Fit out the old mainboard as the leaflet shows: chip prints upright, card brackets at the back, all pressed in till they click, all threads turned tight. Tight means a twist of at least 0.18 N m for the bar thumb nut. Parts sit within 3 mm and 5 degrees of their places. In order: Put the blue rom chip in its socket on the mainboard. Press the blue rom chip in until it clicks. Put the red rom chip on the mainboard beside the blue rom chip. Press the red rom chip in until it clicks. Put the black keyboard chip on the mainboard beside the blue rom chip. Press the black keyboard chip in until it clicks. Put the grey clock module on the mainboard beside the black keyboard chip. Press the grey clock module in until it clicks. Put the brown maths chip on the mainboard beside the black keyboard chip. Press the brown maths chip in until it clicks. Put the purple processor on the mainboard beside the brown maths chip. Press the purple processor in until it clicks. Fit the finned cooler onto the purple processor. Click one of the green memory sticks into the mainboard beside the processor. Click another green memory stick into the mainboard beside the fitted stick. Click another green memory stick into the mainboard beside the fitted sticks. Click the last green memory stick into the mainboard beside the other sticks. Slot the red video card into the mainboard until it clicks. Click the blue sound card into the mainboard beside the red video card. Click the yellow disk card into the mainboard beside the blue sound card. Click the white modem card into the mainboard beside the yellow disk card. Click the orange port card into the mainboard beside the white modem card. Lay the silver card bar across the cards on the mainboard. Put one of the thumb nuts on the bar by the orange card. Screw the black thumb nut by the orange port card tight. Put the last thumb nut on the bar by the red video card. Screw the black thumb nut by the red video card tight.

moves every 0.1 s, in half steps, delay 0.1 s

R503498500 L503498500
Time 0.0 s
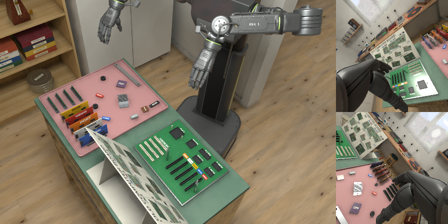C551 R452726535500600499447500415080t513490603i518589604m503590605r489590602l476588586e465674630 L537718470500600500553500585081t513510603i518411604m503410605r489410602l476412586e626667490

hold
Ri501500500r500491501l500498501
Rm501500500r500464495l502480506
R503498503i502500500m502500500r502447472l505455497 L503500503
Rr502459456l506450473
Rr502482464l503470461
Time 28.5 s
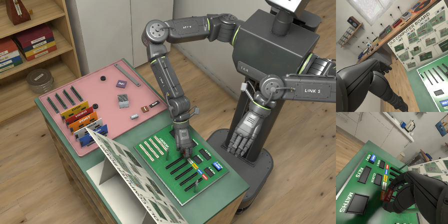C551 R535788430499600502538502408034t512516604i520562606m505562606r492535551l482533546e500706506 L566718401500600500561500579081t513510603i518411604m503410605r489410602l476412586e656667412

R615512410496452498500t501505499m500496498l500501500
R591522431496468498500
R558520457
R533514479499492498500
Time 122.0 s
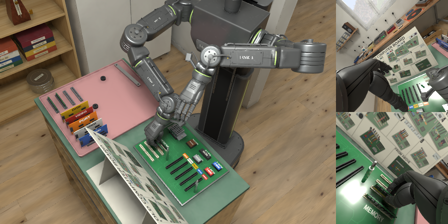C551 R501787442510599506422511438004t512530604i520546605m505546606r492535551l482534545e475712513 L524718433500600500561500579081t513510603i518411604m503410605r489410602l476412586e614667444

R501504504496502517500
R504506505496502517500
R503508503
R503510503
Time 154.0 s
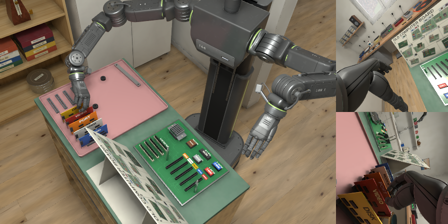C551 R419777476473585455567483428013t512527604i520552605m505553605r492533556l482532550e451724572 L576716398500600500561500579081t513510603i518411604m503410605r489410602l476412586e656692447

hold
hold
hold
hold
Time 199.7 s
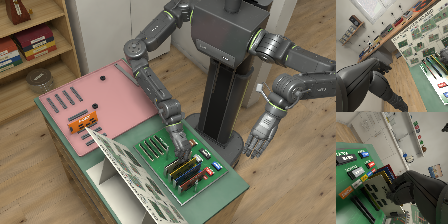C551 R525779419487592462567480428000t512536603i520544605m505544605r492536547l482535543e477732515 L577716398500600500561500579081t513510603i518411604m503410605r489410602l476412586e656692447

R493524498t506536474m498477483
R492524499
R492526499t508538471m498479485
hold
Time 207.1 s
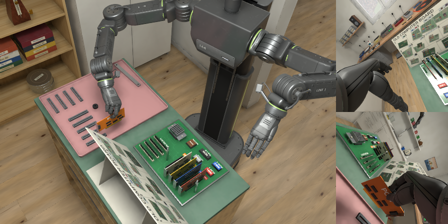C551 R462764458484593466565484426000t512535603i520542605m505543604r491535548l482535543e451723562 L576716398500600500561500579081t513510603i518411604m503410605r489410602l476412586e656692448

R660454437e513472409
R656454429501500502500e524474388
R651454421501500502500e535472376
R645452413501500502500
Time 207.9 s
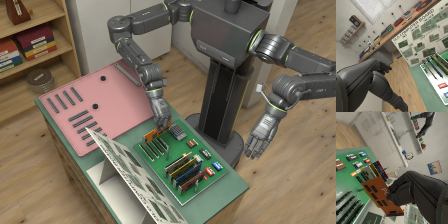C551 R509751433482593469565488425000t512535603i520542605m505543604r492535547l482535543e465716525 L576716398500600500561500580081t513510603i518411604m503410605r489410602l476412586e656692448

R574592448e560546434
R540626473500500500500e541562464
R515632492
R503614500
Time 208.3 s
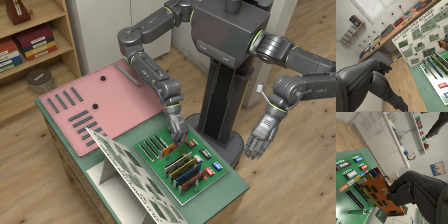C551 R520764424481594470565489425000t512535603i520542605m505543604r492535547l482535543e473723517 L576716397500600500561500579081t513510603i518411604m503410605r489410602l476412586e656692448

R500578503498500501500
hold
hold
hold
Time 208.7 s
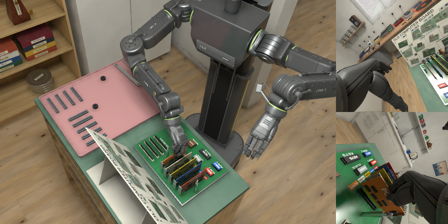C551 R521776424481593470565489425000t512535603i520542605m505543604r492535547l482535543e474729517 L576716398500600500561500579081t513510603i518411604m503410605r489410602l476412586e656692448

hold
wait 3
R498498504
R497498505
hold
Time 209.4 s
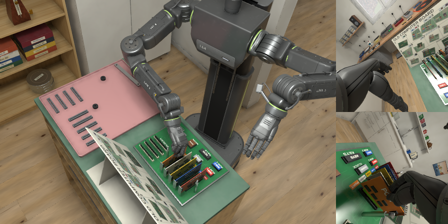C551 R520776424481593470565489425000t512535603i520542605m505543604r492535547l482535543e474729517 L576716398500600500561500579081t513510603i518411604m503410605r489410602l476412586e656692448

hold
hold
hold
R500502506492504497500
R498504507485508492500
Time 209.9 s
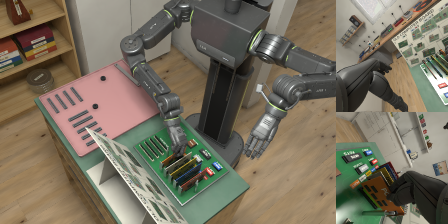C551 R520776424481593470565489425000t512535603i520542605m505543604r492535547l482535543e473729518 L576716398500600500561500579081t513510603i518411604m503410605r489410602l476412586e656692448

R499506508485508492500
R498506507
R500508506
R500510503
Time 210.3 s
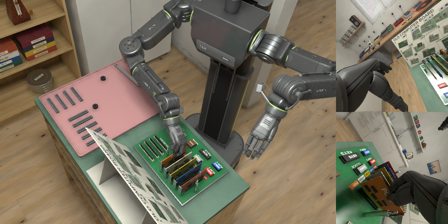C551 R520777424483592464562482423000t512535603i520542605m505543604r492535547l482535543e472733520 L576716398500600500561500579081t513510603i518411604m503410605r489410602l476412586e656692448

R500508503
R500508503
hold
hold
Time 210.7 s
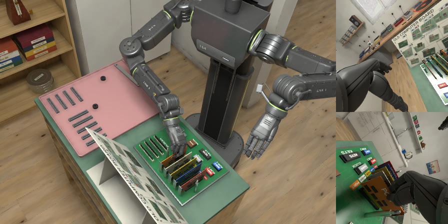C551 R520779424483592464562481424000t512535603i520542605m505543604r492535547l482535543e472734520 L576716398500600500561500580081t513510603i518411604m503410605r489410602l476412586e656692448

hold
hold
R498508501i492476486r500501499
R498512501
R496516501
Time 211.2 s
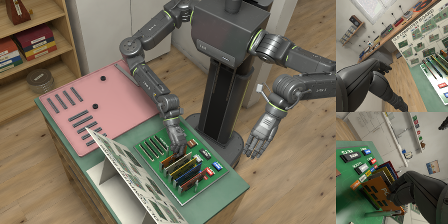C551 R520779424483592463562481424000t512535603i520542605m505543604r492536547l482535543e473734520 L576716398500600500561500579081t513510603i518411604m503410605r489410602l476412586e656692447

R496518501
R494522500
R493524498
R492526499
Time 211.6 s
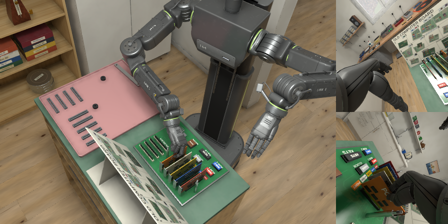C551 R521780424483591463562481424000t512535603i520542606m505543604r492536547l482535543e473735520 L577716398500600500561500579081t513510603i518411604m503410605r489410602l476412586e656692447

R490526498
Ri492477486
hold
hold
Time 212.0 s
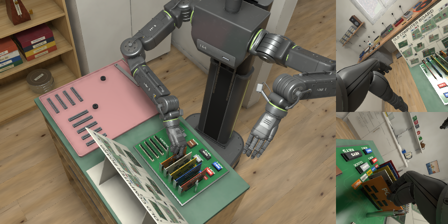C551 R520781424483591463562480424000t512535603i520542605m505543604r492536547l482535543e473735520 L577716398500600500561500579081t513510603i518411604m503410605r489410602l476412586e656692447

hold
R497508503
R500498503t506531481i494482490m499484490
R500498503t502512495i498494497m500494497
R498498504t500499500i500501500m500501500
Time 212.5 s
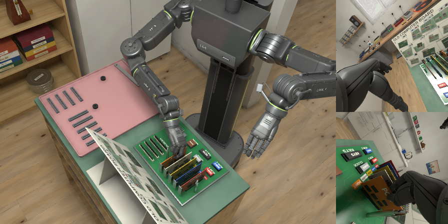C551 R520780424483591463562481424000t512535603i520542605m505543605r492536547l482535543e473735520 L576716398500600500561500580081t513510603i518411604m503410605r489410602l476412586e656692447

Ri500501500
Rt500499500i500501500m500501500
Rt500498500i500502500m500502500
Rt500497500i500503500m500503500
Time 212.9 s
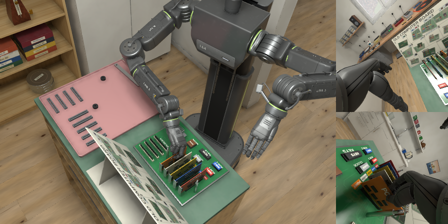C551 R520780424483592464562481423000t512532604i521545606m505546605r492536547l482535543e473735520 L576716398500600500561500579081t513510603i518411604m503410605r489410602l476412586e656692448

Rm499502499
R500496503t500499500i500503500m500501500r500499501l500500501
R501486504l501498502
R501472504t501497501i499505500m500504501r500498505l500499504
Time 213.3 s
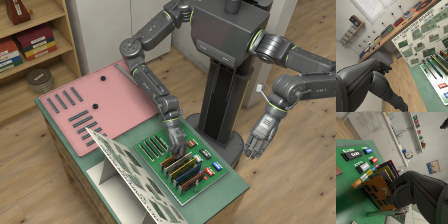C551 R520780424483592464562481423005t512530604i520548606m505548605r492535547l482535543e473735520 L576716398500600500561500579081t513510603i518411604m503410605r489410602l476412586e656692448

R495448510t501491501i499509500m500509501r500499504l500499503
R486430520500502500500t501490501i500510500m500510500e477456510
R462430554502508499500r500500502l500500501
R438446589503514497500t500496500l500500501
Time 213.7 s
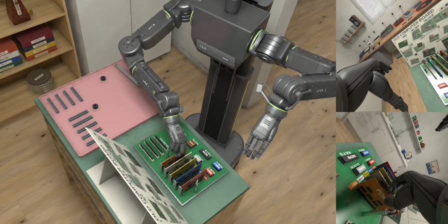C551 R519773426483592464561481423023t513522605i520558606m505557605r492534552l482533547e469729522 L576716398500600500561500579081t513510603i518411604m503410605r489410602l476412586e656692448

R416474619507520496500r500500502l500500501
R403496635509526495500r500500502l500500501
R399510639510530494500l501500501
R399518642510534494500r500500502l501500501e447498643
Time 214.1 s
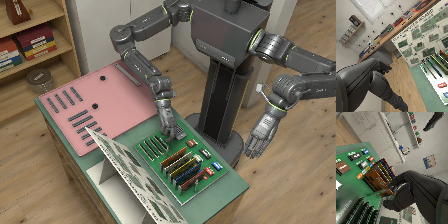C551 R506768443481593468552482417028t513519605i520560606m505559605r492534554l482533548e458729540 L576716398500600500561500579081t513510603i518411604m503410605r489410602l476412586e656692448

R399522642512536492500l500500501
R399522642512538492500l500500501
R397522644512540489500l500500501
R397522644512542489500
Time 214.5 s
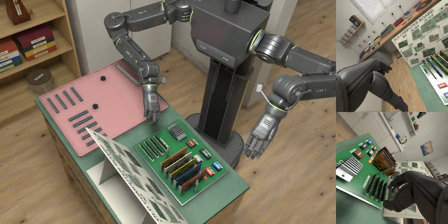C551 R490771464479595477535485407028t513519605i520560606m505559605r492534556l482533549e452728564 L576716398500600500561500579081t513510603i518411604m503410605r489410602l476412586e656692448

R397522644511542488500
R397522644511544488500
R397522644511544488500
R397522644509546486500
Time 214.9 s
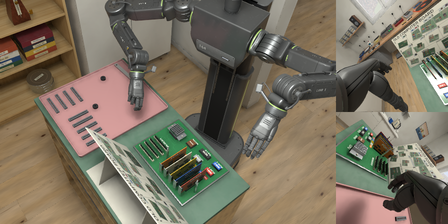C551 R474775486481597486512488401028t513519605i520560606m505559605r492534556l482533550e453724588 L576716398500600500561500579081t513510603i518411604m503410605r489410602l476412586e656692448

R396520642509544486500
R394522643507544486500
R396520645507544486500
R397520644505544488500
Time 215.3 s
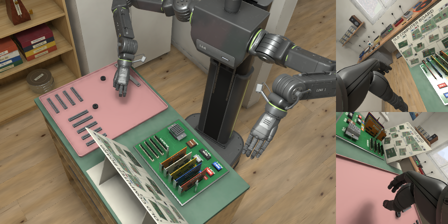C551 R458778508487599494488492401028t513519605i520560606m505559605r492534556l482533550e460716608 L576716398500600500561500579081t513510603i518411604m503410605r489410602l476412586e656692447

R397520644505542488500
R396520642504540489500e554462570
R396520642502536487500
R399520642501534489500
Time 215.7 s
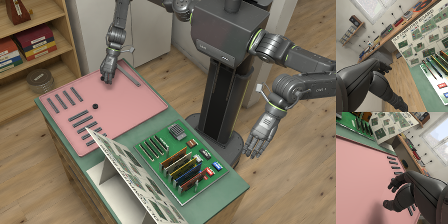C551 R441782530493600499466496406028t513519605i520560606m505559605r492534556l482533550e469709621 L576716398500600500561500579081t513510603i518411604m503410605r489410602l476412586e656692447

R399520642502532490500
R400518638501528492500
R411514620500522494500
R430512599500518497500
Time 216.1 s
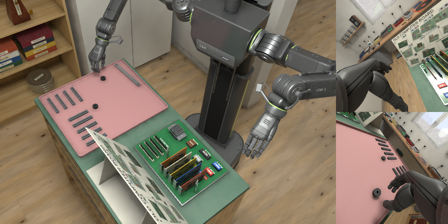C551 R426785551499600500451499413028t513519605i520560606m505559605r492534556l482533550e474705626 L576716398500600500561500579081t513510603i518411604m503410605r489410602l476412586e656692447

R455506564
R477502534
R492500515
hold
